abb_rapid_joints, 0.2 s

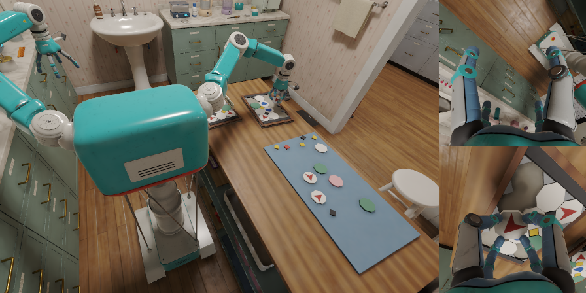R joints 105 60 119 80 65 72 -4, 190 -751 82, -1 0 -100, 30 95 0, 44, tips 0 -31 122, 29 0 122, 0 27 121, -30 0 122. L joints 119 66 -93 83 -61 97 -49, 499 282 274, 0 0 -100, 0 -100 0, 126, tips 0 73 123, 73 0 123, 0 -73 123, -73 0 123. Torso joints 341. Base. Camera -598 10 768, 60 -32 -74, -41 -91 6
T_ROB_R: MoveAbsJ [105.3,60.3,118.8,80.5,65.0,71.8,-4.2], vmax, fine, tool0;
T_ROB_R: g_MoveTo 43.9;
T_ROB_R: Set_thumb [0.0,-30.7,121.6];
T_ROB_R: Set_index [29.4,0.0,122.1];
T_ROB_R: Set_middle [0.0,26.6,121.4];
T_ROB_R: Set_ring [-30.2,0.0,122.2];
T_ROB_L: MoveAbsJ [119.0,66.0,-92.5,83.2,-61.5,97.2,-49.4], vmax, fine, tool0;
T_ROB_L: g_MoveTo 126.1;
T_ROB_L: Set_thumb [0.0,72.7,123.1];
T_ROB_L: Set_index [72.8,0.0,123.1];
T_ROB_L: Set_middle [0.0,-72.8,123.1];
T_ROB_L: Set_ring [-72.8,0.0,123.1];
Set_torso [340.7];
Set_base [0.0,0.0,0.0];

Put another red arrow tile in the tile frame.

T_ROB_R: MoveAbsJ [102.1,58.7,120.3,74.5,66.5,74.5,11.2], vmax, fine, tool0;
T_ROB_R: g_MoveTo 28.9;
T_ROB_R: Set_thumb [0.0,-13.7,114.6];
T_ROB_R: Set_index [2.1,0.0,109.0];
T_ROB_R: Set_middle [0.0,3.6,110.3];
T_ROB_R: Set_ring [-2.7,0.0,109.8];
Set_base [0.2,0.0,0.0];
